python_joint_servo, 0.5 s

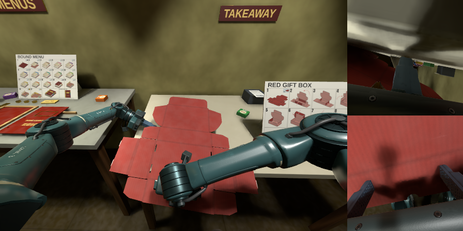R joints 92 -2 -109 113 -117 78 -67, 329 76 -8, 35 6 -93, 14 -99 -1, 110. L joints 68 45 -81 44 -31 76 -100, 587 277 24, 15 -88 -46, 99 16 1, 0. Torso joints 307. Base. Head 17 34. Camera 114 26 454, 79 24 -56, 29 -96 0
right.servo_j([1.601, -0.029, -1.910, 1.972, -2.036, 1.365, -1.175])
right.gripper.move(0.110)
left.servo_j([1.195, 0.783, -1.406, 0.769, -0.545, 1.328, -1.750])
left.gripper.move(0.000)
torso.move(0.307)
base.move(0.000, 0.000, 0.000)
head.move(0.293, 0.591)

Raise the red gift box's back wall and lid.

right.servo_j([1.677, -0.024, -1.865, 1.990, -2.034, 1.397, -1.193])
left.servo_j([1.151, 0.736, -1.362, 0.779, -0.498, 1.294, -1.768])
